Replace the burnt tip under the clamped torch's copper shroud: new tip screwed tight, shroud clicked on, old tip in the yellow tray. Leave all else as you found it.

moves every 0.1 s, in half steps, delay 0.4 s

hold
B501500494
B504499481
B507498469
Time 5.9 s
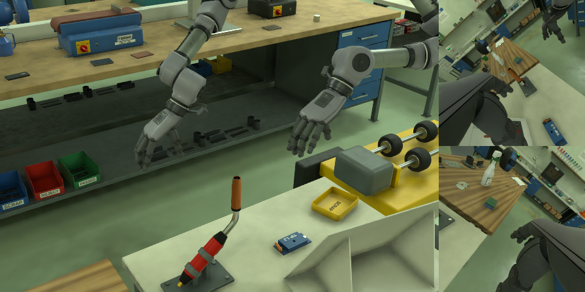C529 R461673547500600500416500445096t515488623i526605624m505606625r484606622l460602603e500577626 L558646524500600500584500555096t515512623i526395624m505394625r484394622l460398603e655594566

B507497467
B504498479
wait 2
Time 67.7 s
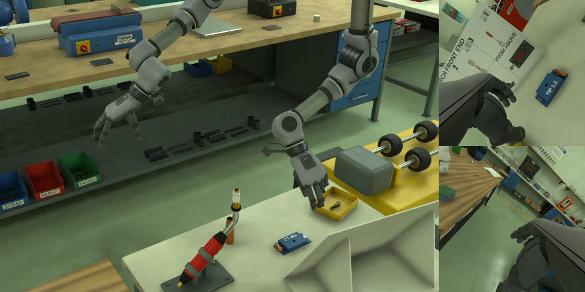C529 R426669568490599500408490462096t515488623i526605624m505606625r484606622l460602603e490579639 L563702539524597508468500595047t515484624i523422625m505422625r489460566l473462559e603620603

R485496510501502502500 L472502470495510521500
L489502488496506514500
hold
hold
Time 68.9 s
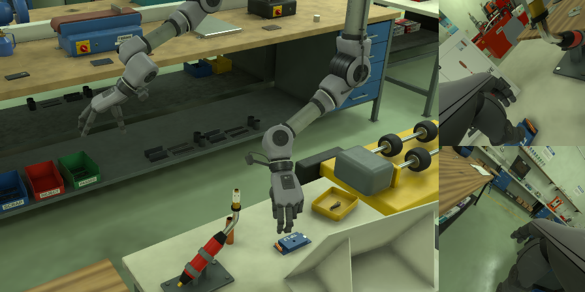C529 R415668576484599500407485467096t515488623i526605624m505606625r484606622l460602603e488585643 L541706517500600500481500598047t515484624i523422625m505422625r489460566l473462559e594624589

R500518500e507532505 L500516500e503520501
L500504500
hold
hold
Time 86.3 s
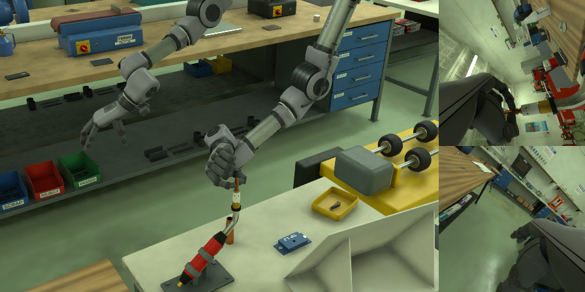C529 R415678575485599500407485467096t515488623i526605624m505606625r484606622l460602603e488595643 L512662499560514421572535561000t515464608i521447609m505455562r488457555l472460551e566628581

L503504501501530497500
L501500502500516500500
L500498500
L500496500
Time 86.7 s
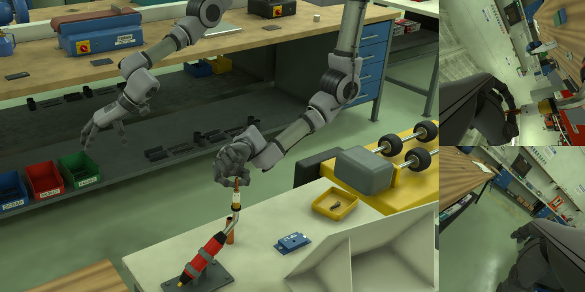C529 R415678575485599500407486467096t515488623i526605624m505606625r484606622l460602603e488595643 L511662499523513404590535526000t515463608i521447610m505455562r488457555l472460551e590633583

L500492500
hold
hold
L500498500t504487493i499513490
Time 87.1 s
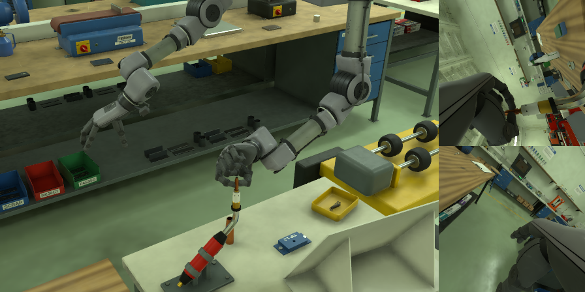C529 R414678576485599500407485467096t515488623i526605624m505606625r484606622l460602603e488595643 L511662499516514402591535520000t515463608i521447610m505455562r488457555l472460551e594633581

L498502501500498500500t501495498i499505497
Lt500501500i500499500
L500502500
L502502499500502500500t501501500i500499500
Li500499500
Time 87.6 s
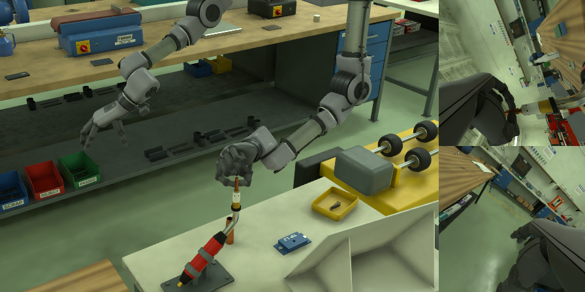C529 R414678576485599500407485467096t515488623i526605624m505606625r484606622l460602603e488595643 L511662499516513402591535520000t516464608i521447610m505455562r488457555l472460551e594633582

Lt501503500i500497500
Lt500507500i501491499m500501503r500501503l500501502
Lt500512500i501488499m500501506r500503506l501502505
Lt500508500i501491500r500502507l501503506
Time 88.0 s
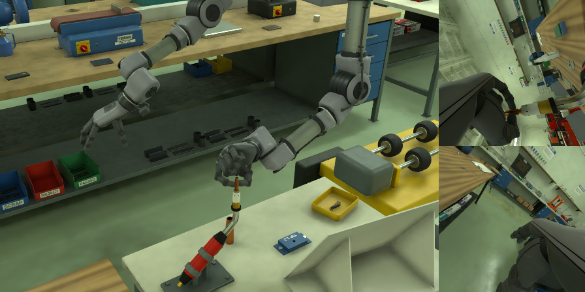C529 R415678576485599500407485467096t515488623i526605624m505606625r484606622l460602603e488595643 L511662499516513402592535520000t515466608i522445610m505455562r488457555l472460551e594633582

Lt500502500m500500506r500502506l500501505
R500496500e500498500 L500496500m500500506r500501505l500500504
R500486500e500488500 L500484500t500498500m500500505e500486500
R500470500e504476503 L500470500r500500502e500470500
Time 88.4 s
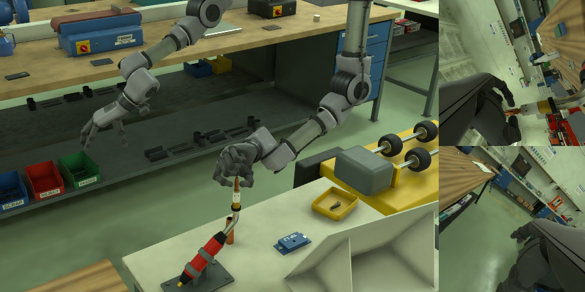C529 R415678576485599500407485467096t515488623i526605624m505606625r484606622l460602603e488595643 L511662499516513402592535520014t516474608i523435609m505456567r488459559l473462554e594633582

R500456500e513480507 L500458500e500460500
R500452500e513478507 L500452500m500500501e500458500
R501460502e504466503 L500460500e500460500
R500472500e486442492 L500472500e496464497
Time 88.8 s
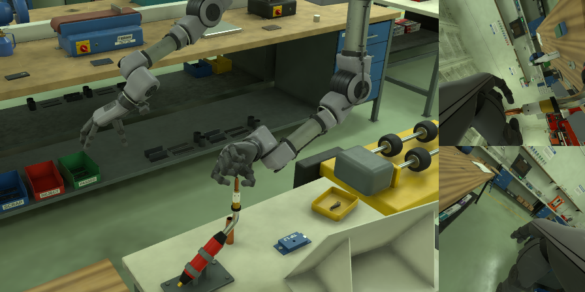C529 R414677576485599500407485467096t515488623i526605624m505606625r484606622l460602603e488594643 L511661499516513402592535520015t516474608i523433610m505457573r489460565l473462559e594632582

Re486460492
Re496488497
hold
hold
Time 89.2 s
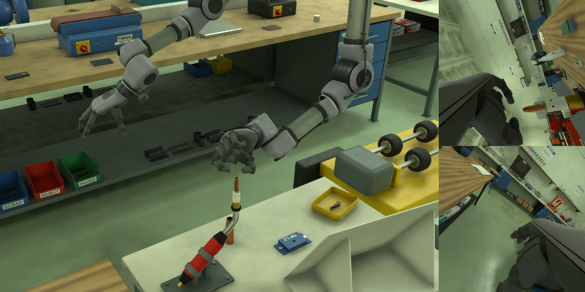C529 R415666576485599500407485467096t515488623i526605624m505606625r484606622l460602603e489584644 L511651499516513402592535520014t516474608i523433610m505456574r489460566l473462559e594621582

hold
hold
Lt500503504i500495506m500500505
Lt499514513i501483515m500494525
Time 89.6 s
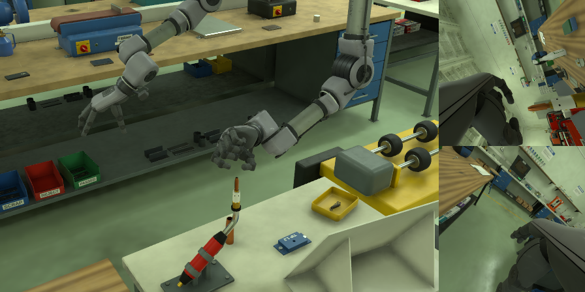C529 R415666576485599500407485467096t515488623i526605624m505606625r484606622l460602603e488583643 L511650499516513402592535520014t516474608i523433610m505456574r489460566l473462559e594621582

Lt499527516i502470515m500469545
Lt500531510i503469507m500443543
Lt500525502i502482500m500450524
Li501491498m500465505
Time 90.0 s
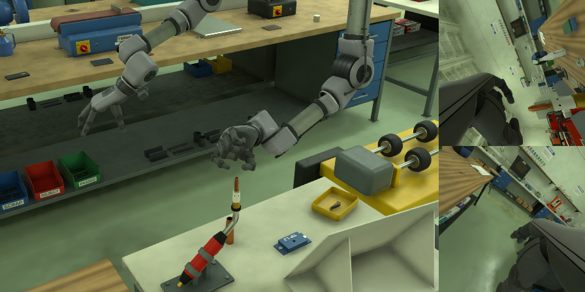C529 R415666575484599500407485467096t515488623i526605624m505606625r484606622l460602603e488583643 L511650499516513402592535520017t516475611i523430614m505457578r489460566l473462559e594621582

Lt500506499m500485500
hold
hold
L497478499505492502500t500498501i499507501m500503500
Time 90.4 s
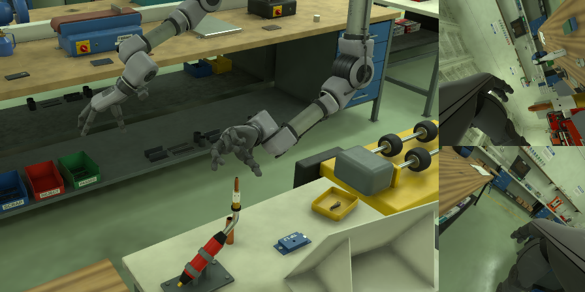C529 R415666575484599500407485467096t515488623i526605624m505606625r484606622l460602603e488583643 L511650499516513402592535520093t515509624i526397625m505404625r489460566l473462559e594621582

L497452499513484502500t500494501i499510501m500507500
L493424499522474506500t500491501i499512501m500510500
L495408498529462511500t500489501i499510500m500511500
L494410497536448516500t500489501i499510500m500511500
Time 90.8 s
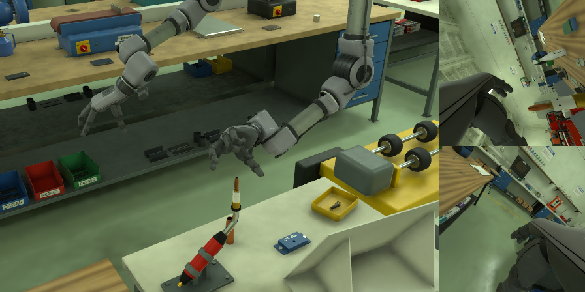C529 R415666575485599500407485467096t515488623i526605624m505606625r484606622l460602603e488583643 L511648498519515403591535523096t515512623i526396624m505394625r489460566l473462559e594621582

L494422497545438523500i499511500m500511500
L492454498546434529500i499511500m500511500
L495488498542434534500t500499498i499511500m500511500
L496516497536432540500t500495499i499511500m500511500
